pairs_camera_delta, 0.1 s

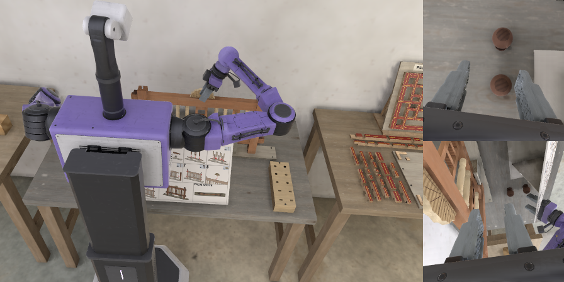R -34 -191 1448, -48 62 61, -4 69 -73, 30. L -415 103 1548, -7 17 98, 98 22 3, 60. Base. Camera 1276, 7 -72 -69

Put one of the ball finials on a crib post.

R: position x=+0 y=+0 z=+0 | L: position x=+10 y=+35 z=-4 rotation rx=-7.1 ry=-0.7 rz=-8.5 | base forward=+0 left=+0 turn_left=+0.0
